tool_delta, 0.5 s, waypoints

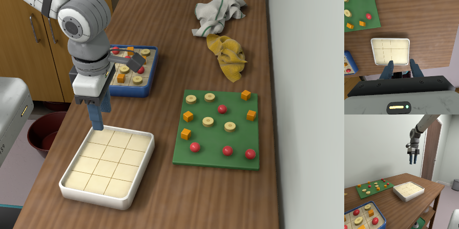R -162 587 658, -1 100 -1, -17 -1 -99, 45. Base. Camera 840, -2 67 74, 100 3 0

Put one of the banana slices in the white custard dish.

R610357561501500506501 B500500500
